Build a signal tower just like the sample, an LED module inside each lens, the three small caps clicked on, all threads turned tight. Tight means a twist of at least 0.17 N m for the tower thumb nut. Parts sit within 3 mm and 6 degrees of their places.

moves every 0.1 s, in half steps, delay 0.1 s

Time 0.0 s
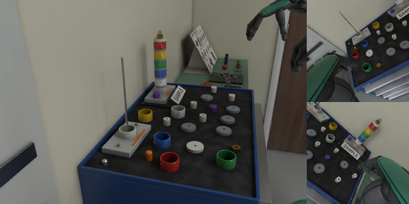C524 R598548499500600500402500520096t515488623i521606624m504606625r487607622l472604602e657525569 L594545400500600499598500480096t515512623i521394624m504394625r487393622l472396602e675548360

hold
B501502500
B504508499
B509516498
B514525497
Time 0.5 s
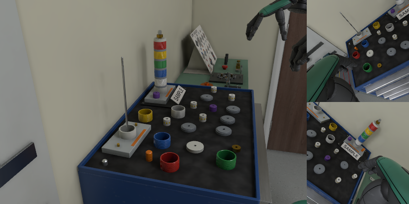C524 R597548498499600499402500520096t515488623i521606624m504606625r487607622l472604602e657525568 L593545399500600499598500480096t515512623i521394624m504394625r487393622l472396602e674548359

L491506491 B518533497
B521539496
B524545495
B527550494
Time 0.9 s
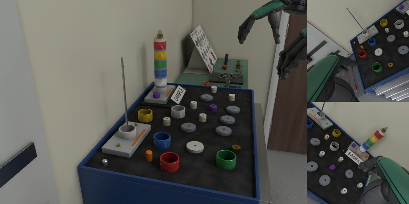C524 R585549485500600500402500521096t515488623i521606624m504606625r487607622l472604602e647525556 L580545387500600499598500479096t515512623i521394624m504394625r487393622l472396602e663548347

B530554494
B532557494
B532560494
B533561494
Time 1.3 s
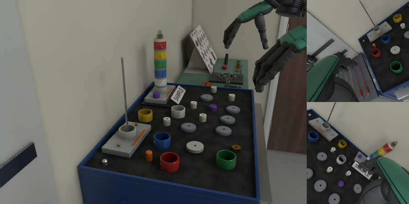C524 R568548467500600500403500523096t515488623i521606624m504606625r487607622l472604602e632525537 L561545368500600499597500477096t515512623i521394624m504394625r487393622l472396602e643548328

B533560493
B532558493
B530555494
R502498504 B528552495
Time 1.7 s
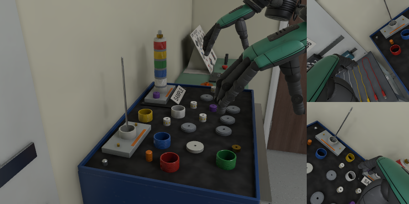C524 R548549446500600500403500525096t515488623i521606624m504606625r487607622l472604602e614525516 L539545348500600499597500475096t515512623i521394624m504394625r487393622l472396602e621547306

B526547495
B523541495
B519535496
B514528497
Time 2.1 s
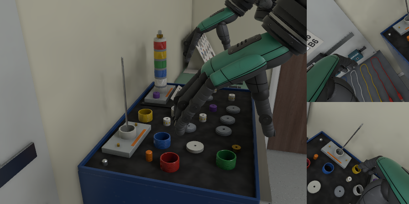C524 R533549432500600500403500526096t515488623i521606624m504606625r487607622l472604602e599525500 L522546333500600500596500474096t515512623i521394624m504394625r487393622l472396602e603547290

B510519498
B506511499
hold
hold
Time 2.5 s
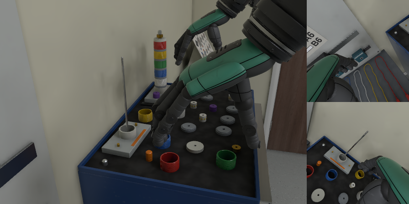C524 R527549426500600500404500527096t515488623i521606624m504606625r487607622l472604602e593525492 L516546328500600500596500473096t515512623i521394624m504394625r487393622l472396602e595547283

hold
hold
hold
hold
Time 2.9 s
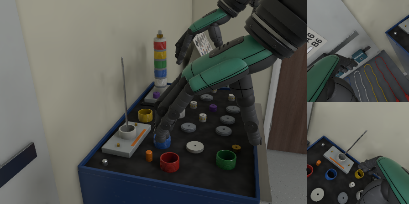C524 R528548427500600500404500527096t515488623i521606624m504606625r487607622l472604602e593525492 L517545329500600499596500473096t515512623i521394624m504394625r487393622l472396602e595548282

Li499500500m500504500
Li498500500m500524497r500516501l500505502
Li496500500m501550480r500543492l502529507
Li495500500m502553456r502561465l506557491
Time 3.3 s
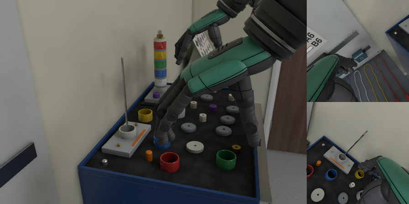C524 R528548427500600500404500527096t515488623i521606624m504606625r487607622l472604602e593525492 L517545329500600499596500473094t515512623i520394624m504412624r487405623l472400604e595548282

Lm502532458r503546448l507557463
Lm501511476l504530455
Lm500502493r501503482l500506469
Lm500501495l500500491
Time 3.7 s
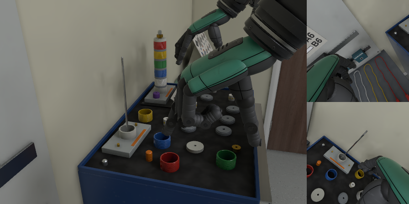C524 R528548427500600500404500527096t515488623i521606624m504606625r487607622l472604602e593525492 L517545328500600499596500473071t515512623i515396624m506456579r490461571l478462567e595548283

Lr500499496l501500496
Ri499500500m500496500
Ri497500500m500476497r500484501l500495502 Lr500500498
Ri496500500m501450480r500456492l502471507 Lr500500499
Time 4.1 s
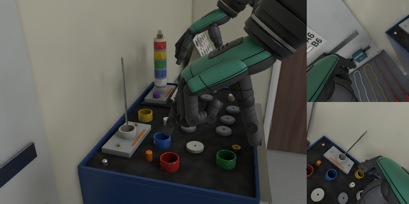C524 R528548427500600500404500527096t515488623i520606624m504597625r487602622l472603603e593525492 L517545329500600499596500473071t515512623i515396624m506456575r490460567l479461560e595548283

Ri495500500m502446456r502439465l506443491
Rm502468458r503455448l507443463
Rm501489476l504470455
Rm500498493l500494469
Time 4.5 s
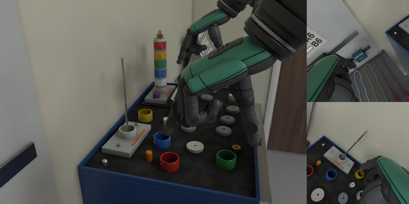C524 R528548427500600500404500527072t515488623i515605624m506545581r490540578l479539581e593525492 L517545329500600499596500473071t515512623i515396624m506456575r490460566l479461560e595548283

Rm500499495l500500491
Rr500500496l501500496
R503500504t500502501i500492502 L501500504t500498501i500502501
R509504523496500501500t500507502i500487502 L505506524t500493501i500508501
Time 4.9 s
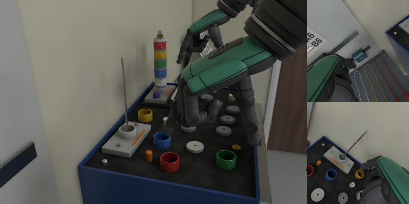C524 R528548427500600500404500527071t515488623i515605624m506544575r490540568l479538561e593525492 L517545329500600499596500473071t515512623i515396624m506456575r490460566l479461560e595548283

R519510548492502503500t500512501i500484501 L511514551500502500500t500488501i500512501
R530516575488504504500t500513501i500488500 L517522578500504500500t500486501i500512500
R539518592486504504500i500497500 L522528598500506500500i500511500
R542520599486504504500i500496500 L525530606500506502500i500511500
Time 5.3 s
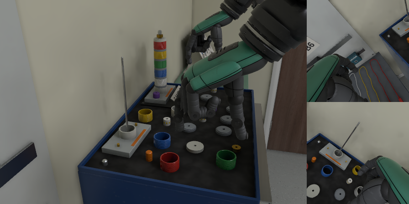C524 R533551438497600493404499528048t515502626i515587625m506543575r490540567l479539560e599528502 L519550341500600499596499472049t515498627i515411626m506456575r490460566l479461560e595545282

R540522598486504504500t500504498i500497500 L523530606502506502500t500497498i500504500
R539522596484504504500t500498500i500498500 L522530604t500492500i500504500
R539522596484504504500t500510500i501487499m500500498r500501498l500501498 L522530602500504500500t500499500
R541522595486504504500t500503500i500499500m500500499r500500499l500500499 L522532604500506500500t500490500i501514499m500500498r500500498l500500498
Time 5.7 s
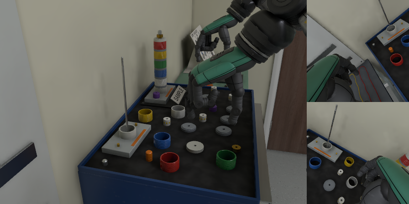C524 R541556460493598482405499531045t515504625i515584626m506543575r490540567l479539560e620535520 L524557363500600499595500469039t515491625i515419626m506456575r490460566l479461560e584552291

R541520595486504504500t500501499i500503500 L524532604t500498500i500501500m500500499r499500500l500500499
R541520595484504504500t500499499m500500501r500500501l500500501 L524530602502504500500t500497500r500500501
R541522595484504504500 L524530602502506502500t500499500m500500501r500500501l500500501
R539522596486504504500 L524532602500506502500
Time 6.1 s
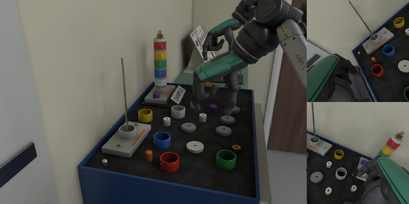C524 R550561480488595472406499534040t515508624i515584626m506543574r490540566l479539559e647537528 L529564386500600500594500465034t515487625i515421626m506456574r490460566l479461559e571560306

R539522596486504504500 L524534600500504500500
R540522598484504504500 L522532600502504500500
R539522596484504504500 L522532602502504500500
R537520590486504504500 L524532602500504500500
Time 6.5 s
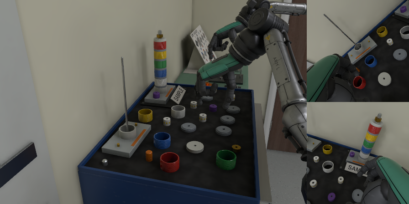C524 R559565501484591462407499537040t515509624i515584625m506543574r490540566l479539560e671533526 L534572408500600500592500462033t515486625i515421626m506456574r490460566l479461560e564565323

R533518580488504504500 L524532602500506500500
R525514561490502503500 L522532602502506502500
R518510544492502503500e517504494 L522534600502504502500
R509506525 L522532600502504500500
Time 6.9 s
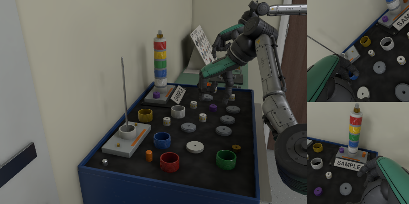C524 R565569517481587455408500539040t515509624i515584625m506544574r490540566l479539560e681529523 L538579431500600499591500459033t515486625i515421626m506456574r490460566l479461560e561568343

R503500508 L524532602502506500500e498490577
L524534600e498478571
L522532600502504502500e506482574
L522530602502506500500
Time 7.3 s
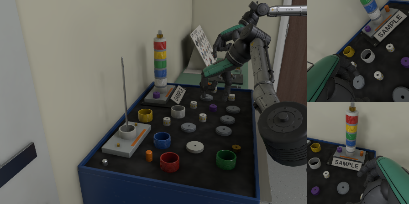C524 R566569519480587454408500540040t515509624i515584625m506543574r490540566l479539560e683530523 L543587453500600499590499456033t515486625i515421626m506456574r490460566l479461560e560566360

L524534600502506500500e519486578
L523532594502504500500e512464569
L520528584502504500500e508448561
L513522565e509454549
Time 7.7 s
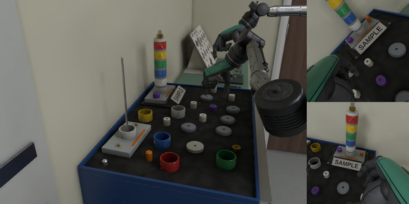C524 R566569519480587454408500540040t515509624i515584625m506543574r490540566l479539560e683530523 L548594474500600499588499453033t515486625i515421626m506456574r490460566l479461560e564561378

L508514545502502500500e509466535
L503508524502502500500e504482518
hold
L500500498
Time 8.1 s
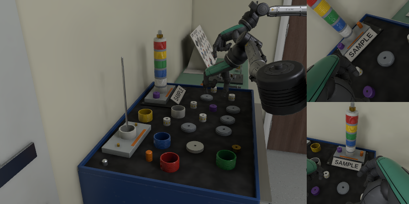C524 R566569519480587454408500540040t515509624i515584625m506543574r490540566l479539560e683530523 L549597483500600499587500451033t515486625i515421626m506456574r490460566l479461560e566553386

hold
hold
hold
L499528494t500494500i500505500e495496493
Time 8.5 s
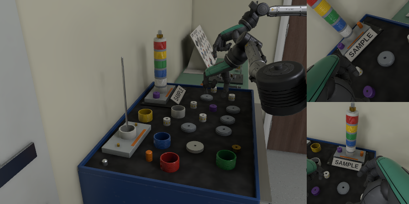C524 R566569519480587454408500540040t515509624i515584625m506543574r490540566l479539560e683530523 L549597483500600500587500451033t515486625i515421626m506456574r490460566l479461560e566553386

L496556486e492502487
L494554489t500494500i500506500
L497540492t500495500i500506500
L499526496t500496500i500506500
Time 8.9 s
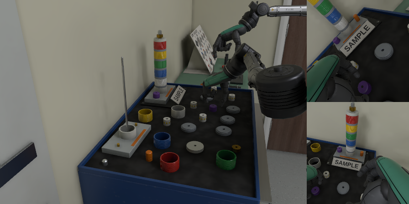C524 R566569519480587454408500540040t515509624i515584625m506544574r490540566l479539560e683530523 L549606481500600500587500452024t515480625i515426626m506456574r490460566l479461560e565554384

L502516500t500495500i500506500
L500508500t500495500i500506500
L500502500t500495500i500506500
Lt500494500i500507500
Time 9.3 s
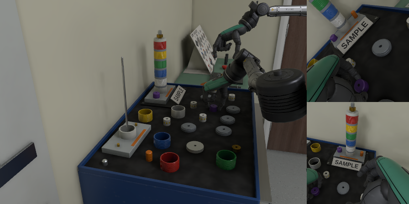C524 R566569519480587454408500540040t515509624i515584625m506543574r490540566l479539560e683530523 L549610481500600500587500451015t516474625i516434626m506456574r490460566l479461560e565556384

Lt500494498i500506498
L500498500t501485496i502515495m500500497r500500498l500499498
L500484500t502476492i504523491r500500497l501500497
L497468496t502473491i504525490m500500497r500500497l501499497
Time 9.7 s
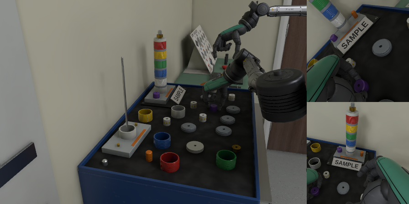C524 R566569519480587454408500540040t515509624i515584625m506543574r490540566l479539560e683530523 L549608481500600500587500452012t515473625i516436626m506456572r490460564l479461558e565556384

L481460480500498500500i504526490m500500497r500500497l501499497
L461460465500496500500m500500497r500500497
L438468448500494500500m500500497r500500497l500500498e471480451
L425478436500492500500m500500497r500500497l500500498
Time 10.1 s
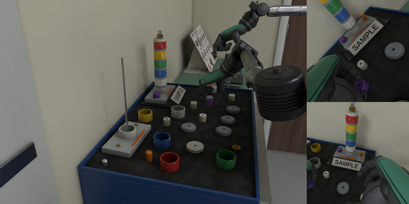C524 R566569519480587454408500540040t515509624i515584625m506543574r490540566l479539560e683530523 L543601476500600500588500453011t514472624i519436626m506456569r490460561l479460555e562554380

L422486430500490500500t505473490m500500497l500500498
L421492428500490500500t506473490m500500497r500499497l500499498
L419494428498490500500
L420494430498490498500t507474491m500499498l500499498e486490445
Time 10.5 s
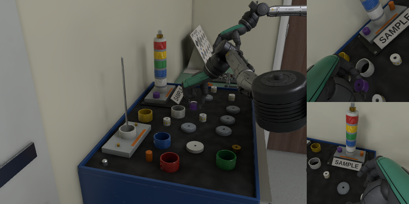C524 R566569519480587454408500540040t515509624i515584625m506544574r490540566l479539560e683530523 L524598458500600500592500461011t514472624i519436626m506456565r490459557l478459552e556552363

L420496430500492498500m500499498r500499499e489490449
L420496430500492500500e493494450
L422496430500490500500e496496454
L421498428500490500500r499498499e496496458
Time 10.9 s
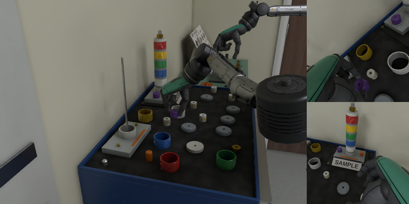C524 R566569519480587454408500540040t515509624i515584625m506544574r490540566l479539560e683530523 L508597444501600500594499466012t516472624i519436626m506455563r490459557l478458551e554550355

L420498430500490502500e497494464
L420496430498490502500
L420498430498490500500
L420500430500490500500t506474491
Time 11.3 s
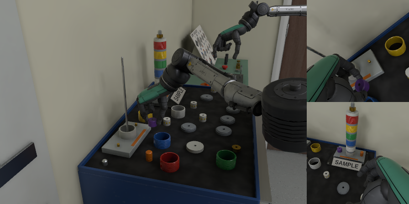C524 R566569519480587454408500540040t515509624i515584625m506544574r490540566l479539560e683530523 L491597429500600500596500473012t516472624i519436626m506455563r490457556l478458551e554549347

L420500432500490500500
L420500432500490500500
L425502442500492502500
L433506453500492502500
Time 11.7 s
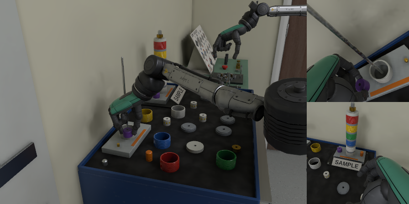C524 R566569519480587454408500540040t515509624i515584625m506544574r490540566l479539560e683530523 L474597414501600500598499480012t519472625i519436626m506455563r490457556l478458551e554549345

L457510482
L481514509500496502500
L496512513
hold
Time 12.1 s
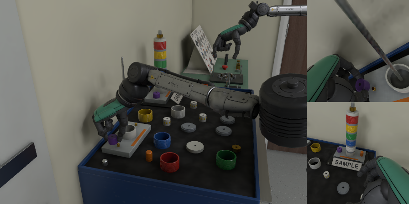C524 R566569519480587454408500540040t515509624i515584625m506544574r490540566l479539560e683530523 L466599411500600500599500484012t519472625i519436626m506455563r490457556l478458551e554549350

hold
hold
L507500505
L516502510
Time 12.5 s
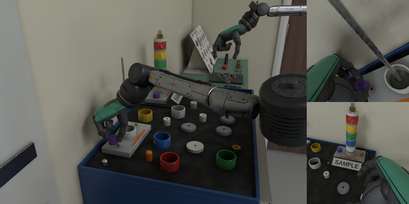C524 R566569519480587454408500540040t515509624i515584625m506543574r490540566l479539560e683530523 L466599411500600500599500484012t519472625i519436626m506455563r490457556l478458551e554549351

L516504510e497496494
L509504507
L505504503
L502506502
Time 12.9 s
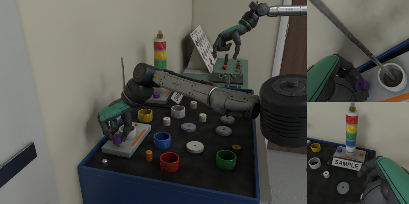C524 R566569519480587454408500540040t515509624i515584625m506543574r490540566l479539560e683530523 L468600413500600500599500484012t519472625i519436626m506455563r490457556l478458551e554549350

L502506500
L502506500
L500510500
L500512500
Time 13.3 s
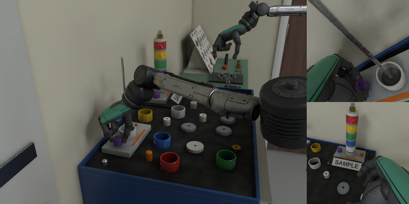C524 R566569519480587454408500540040t515509624i515584625m506543574r490540566l479539560e683530523 L468602413500600500599500484012t519472625i519436626m506455563r490457556l478458551e554549350

L500508500
hold
hold
hold
hold
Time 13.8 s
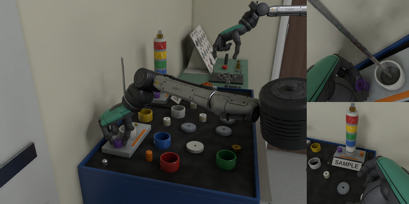C524 R566569519480587454408500540040t515509624i515584625m506544574r490540566l479539560e683530523 L468604413500600500599500484012t519472625i519436626m506455563r490457556l478458551e554550350

L500504500
L500508500
L500512500
L500518500
L500520500
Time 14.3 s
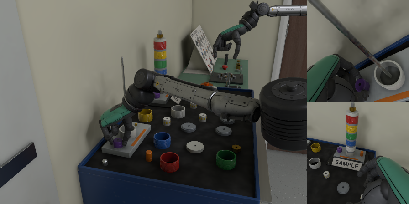C524 R566569519480587454408500540040t515509624i515584625m506544574r490540566l479539560e683530523 L468604413499600500599501484012t519472625i519436626m506455563r490457556l478458551e554550350

L500522498
L500522500
L500520500
L500512500
L500502498
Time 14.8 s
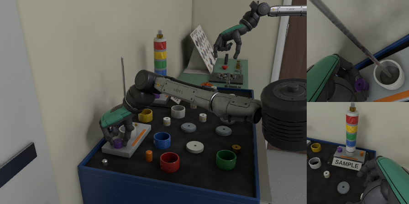C524 R567569518480587454408500540040t515509624i515584625m506544574r490540566l479539560e683530523 L469604413499600501599501484012t519472624i519436626m506455563r490457556l478458551e554551350

L500500500
L500502500
hold
hold
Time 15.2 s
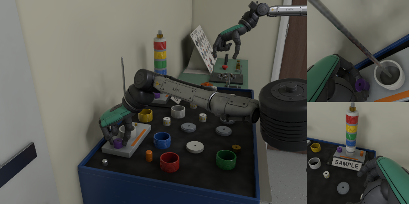C524 R566569519480587454408500540040t515509624i515584625m506543574r490540566l479539560e683530523 L468604413500600500599500484012t519472625i519436626m506455563r490457556l478458551e554550350

R485506478502498500500t500504500i500498500 L500502500500498498500t502480494i500522492
R467512454506494499500t500507501i500492500 L500502500500496498500t501493498i500507498
R452516432510492499500t500506500i500495500 L500502500500494500500t500501500i501500500
R444518417512492498500t500504500i500495500 L500500498500494500500t501501500i501499500
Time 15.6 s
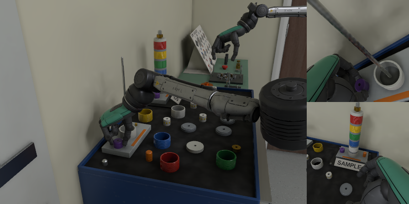C524 R563571514481588456407499538035t515512624i515581626m506544574r490540566l479539560e679531524 L469604413500600500599500486012t518473625i517436626m506455563r490457556l478458551e554550351

R441520411512490498500t500503500i500496500 L500500498500494500500t501501500i501498500
R442520413512490498500t500503500 L498498498500494500500t501502500i501498500
R440518413512492498500t500502500i500497500 L497494494t499505500i500494500m500500502r500501501l500501501
R442520413512492498500t501511498i501488498m500500498r500500498l500500498 L498488486t498511500i498490500m500501506r500501502
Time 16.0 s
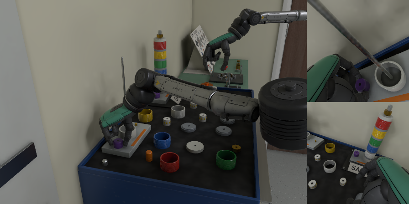C524 R550575496486591462405498531027t515517624i515575626m506543574r490540566l479539560e663536528 L468604413500600500600500490016t519475625i519433626m506455563r490457556l478458551e554550351

R441520411512490498500t500502500i500497500m501500500r500500499l501500500 L502476469t497514499i497486499m500502507r500502506l500501504
R441520411512490498500t500499500i500503500m500500501r499500500e401524487 L508464453502500500500i497488499m500501507r500501504
R441520411512492498500i499506501m500500501r500500501l500500501 L530456439510500499500t498506500m500500505r500501507l501501506
R442518413512492500500 L555452432518502496500l501500503e520492378
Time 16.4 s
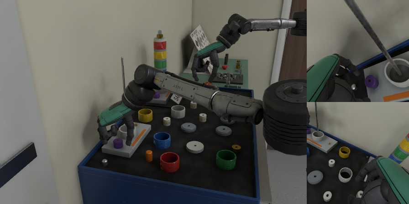C524 R536580474491595470403498523022t515521624i516572625m506543574r490540566l479539559e635544525 L470598405500600502600501490038t516490624i516417625m506457571r490459561l478460555e555549338

R443520411512490500500 L573454431522502495500i499499500m500500502r500501503l500500503e533492372
R443520411512490498500 L580456437524502495500r500500501l500500502e544492379
R442520413512490498500 L585458440522502495500m500500501r500500501
R442520415510492501500 L585460442522502495500
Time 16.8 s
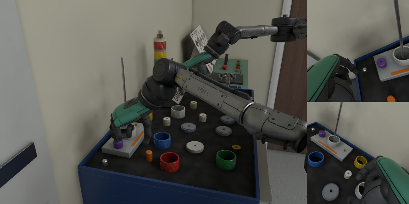C524 R524585458494597477401498516024t515520624i515574626m506543574r490540566l479539560e619547518 L483589393501599515599501490040t515491625i515416625m506457574r490460565l478460558e561547317

R442520413510492501500 L585460442524502495500l501501501
R442520413512490498500 L587462442523502493500
R442520413512490498500 L587462442523502493500
R442520413512490500500 L585462444522502495500
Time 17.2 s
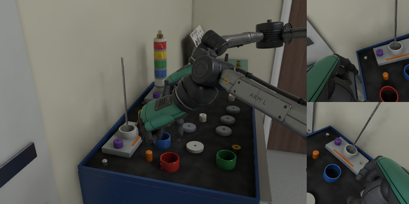C524 R511589439497599485400498509024t515520624i515574626m506543574r490540566l479539560e600548502 L502580381503595531599501489040t515491625i515415625m506457574r490460566l479461560e576545295

R442522413512490500500 L580466449520502495500
R442522415510492501500 L572470454518502496500
R447520422510492499500 L556476464516502496500
R452518430510492499500 L539482476512502496500
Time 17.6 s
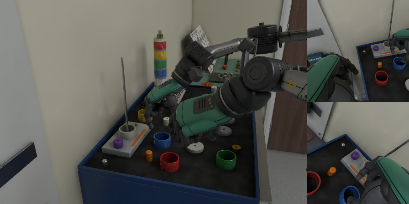C524 R497595418500600495400500501024t515520624i515574626m506543574r490540566l479539560e585547474 L521572370505589546599501488040t515491625i515416625m506457574r490460566l479461560e600535279

R462514447506494501500 L519490489
R473510463504496501500e490484439 L506498497
R484504484
R494500497
